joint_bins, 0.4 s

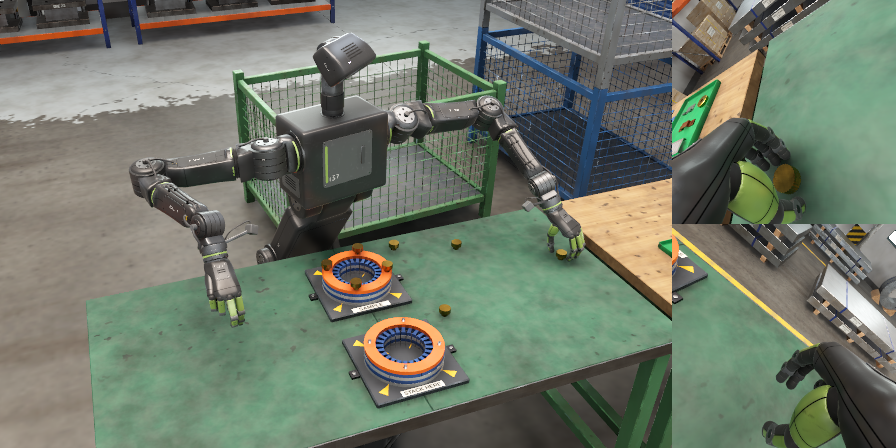R joints 95 111 -98 124 71 -55 28, 339 -478 168, 0 1 -100, 99 -17 0, 46, tips 15 17 125, 23 77 125, 6 77 125, -10 41 66, -21 39 60. L joints 51 85 -79 88 65 -27 33, 443 554 24, 1 2 -100, -97 -23 -1, 45, tips 15 -17 125, 21 -77 125, 4 -78 125, -12 -78 122, -27 -80 109. Torso joints 446. Base. Camera 1565 -926 1217, -73 44 -53, 52 85 -1

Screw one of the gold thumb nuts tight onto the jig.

128 128 128 128 128 128 128 121 128 128 128 128 128 128 128 128 128 128 128 128 128 128 128 128 128 128 128 128 128 128 32 128 121 127 127 134 128 128 134 128 128 138 128 128 138 128 128 128 128 128
